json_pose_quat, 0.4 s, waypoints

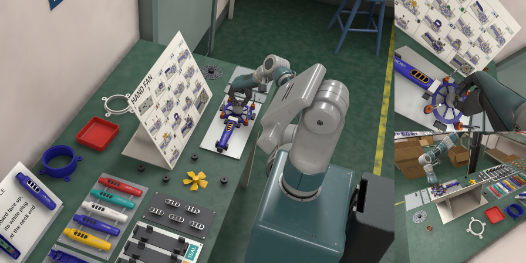R 320 -693 813, 0 0 -100, 100 0 0, 11, tips 15 33 124, 23 59 125, 6 59 125, -10 40 66, -21 39 60. Base. Camera 79 574 1963, 21 -66 -72, -94 -35 5
{"arm": {"position": [0.320, -0.693, 0.813], "rotation": [0.002, 0.708, 0.706, 0.001], "gripper": 0.011, "thumb": [0.015, 0.033, 0.124], "index": [0.023, 0.059, 0.125], "middle": [0.006, 0.059, 0.125], "ring": [-0.010, 0.040, 0.066], "little": [-0.021, 0.039, 0.060]}, "base": [0.000, 0.000, 0.000]}

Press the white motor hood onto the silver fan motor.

{"arm": {"position": [0.316, -0.693, 0.797], "rotation": [-0.001, 0.708, 0.706, 0.001], "thumb": [0.015, 0.036, 0.124], "index": [0.023, 0.060, 0.125], "ring": [-0.010, 0.041, 0.065], "little": [-0.021, 0.038, 0.060]}}
